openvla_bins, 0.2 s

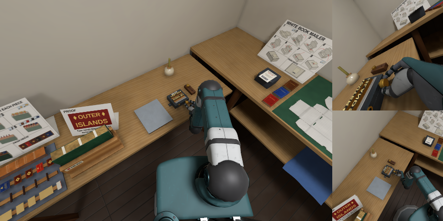R 160 -56 1083, -56 -53 63, 82 -42 39, 9, tips 8 30 124, 21 63 126, 7 45 70. Base. Head -2 58. Camera 923, 0 -53 -85

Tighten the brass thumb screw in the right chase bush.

128 128 128 128 128 128 0 129 128 128 127 128 128 128 128 128 128 128 128 128 128
